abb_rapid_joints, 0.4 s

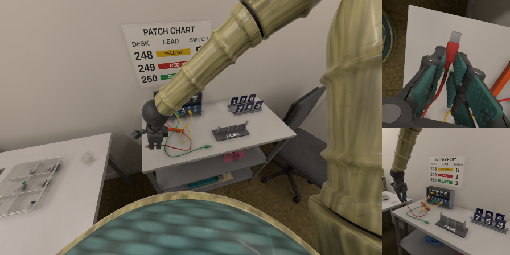R joints 134 2 58 126 -77 -34 8, 463 208 115, 12 25 -96, 96 22 18, 13. Torso joints 562. Camera 130 7 610, 68 6 -73, 10 -100 0
MoveAbsJ [134.2,1.8,58.4,125.9,-77.1,-33.7,7.9], vmax, fine, tool0;
g_MoveTo 13.4;
Set_torso [562.5];

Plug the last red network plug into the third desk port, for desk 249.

MoveAbsJ [143.9,3.2,53.2,129.6,-96.2,-27.7,51.2], vmax, fine, tool0;
g_MoveTo 7.3;
